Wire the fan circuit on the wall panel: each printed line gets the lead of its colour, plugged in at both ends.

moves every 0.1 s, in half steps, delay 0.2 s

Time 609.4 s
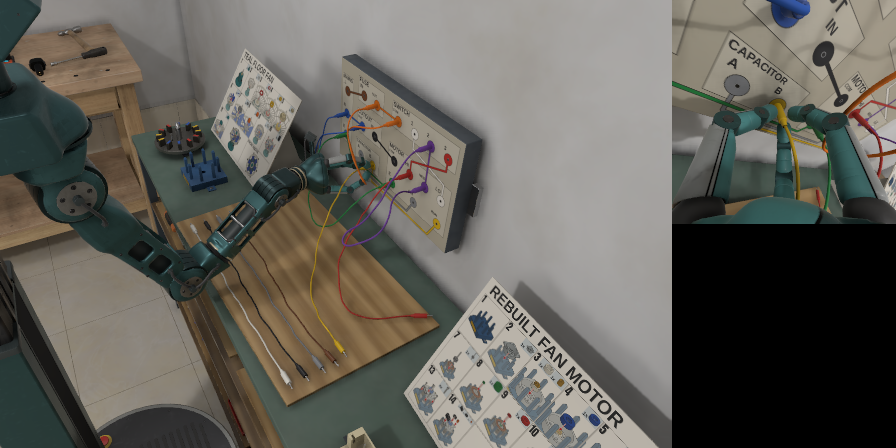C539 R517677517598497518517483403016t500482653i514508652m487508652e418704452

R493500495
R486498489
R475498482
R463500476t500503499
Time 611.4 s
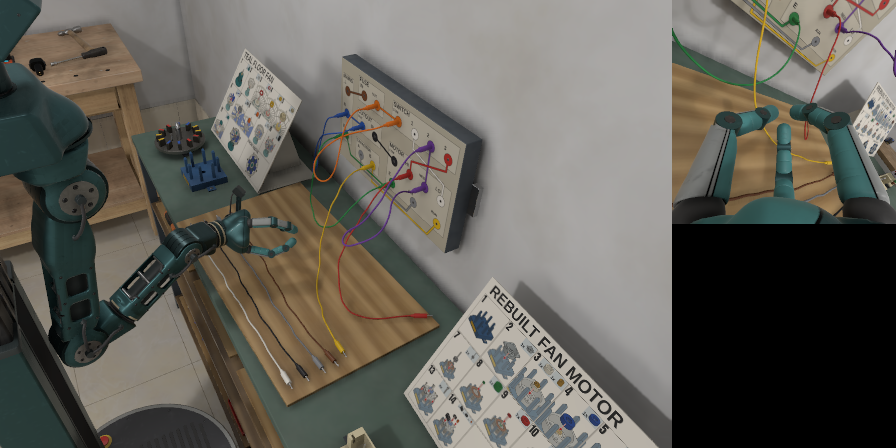C539 R474699480598517511513488402017t500483653i515509653m485509653e374711415

R513528456503516536500
R516526456505516535500
R518522455506516536500
R518518455506516536500
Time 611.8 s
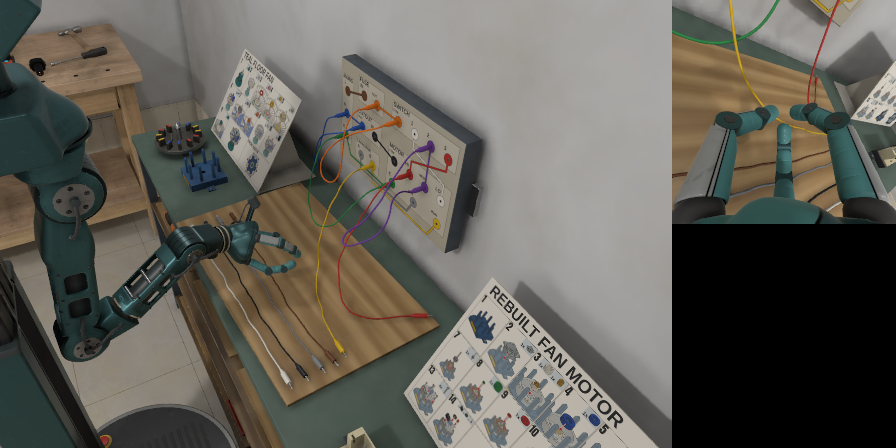C539 R476707470591542502505494400017t500483653i515509653m485509653e374711418

R520516455506518536500
R520514455506518536500
R523512456508518535500
R525510454508518535500
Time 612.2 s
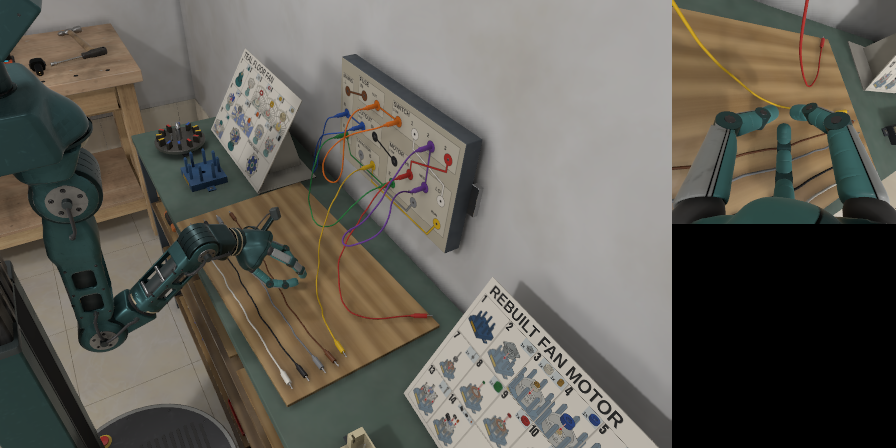C539 R479711460577564495493500400017t500483653i515509653m485508653e382713425

R526510453508518535500
R526508453508518535500
R529504453508518535500
R532502454509518534500
